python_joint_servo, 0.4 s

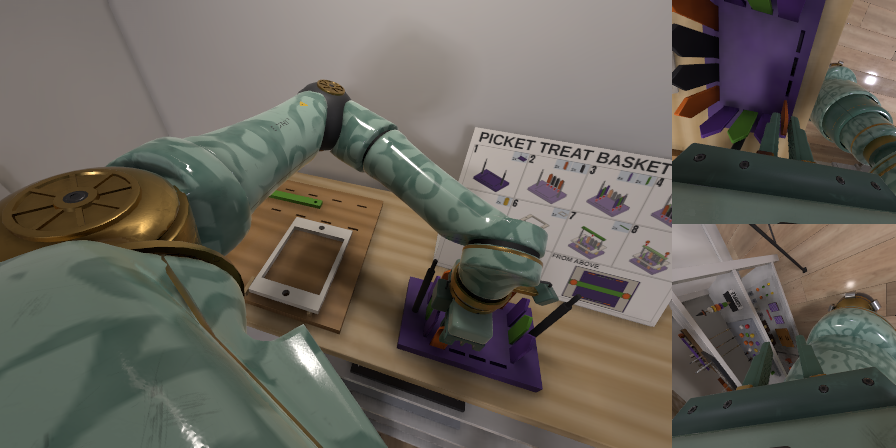R joints -2 46 -78 66 -99 -36 77, 147 -299 538, 54 37 -76, -69 -32 -65, 34. L joints 89 35 -101 119 -131 95 3, 379 117 905, -1 0 -100, -81 -58 1, 13. Torso joints 334. Base. Head 54 47. Camera 115 64 1370, 40 55 -73, 81 -59 0
right.servo_j([-0.040, 0.797, -1.370, 1.151, -1.736, -0.635, 1.350])
right.gripper.move(0.034)
left.servo_j([1.561, 0.606, -1.767, 2.078, -2.295, 1.667, 0.047])
left.gripper.move(0.013)
torso.move(0.334)
base.move(0.000, 0.000, 0.000)
head.move(0.938, 0.816)

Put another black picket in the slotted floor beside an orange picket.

right.servo_j([-0.040, 0.797, -1.370, 1.150, -1.736, -0.635, 1.351])
left.servo_j([1.589, 0.614, -1.752, 2.089, -2.270, 1.686, 0.034])
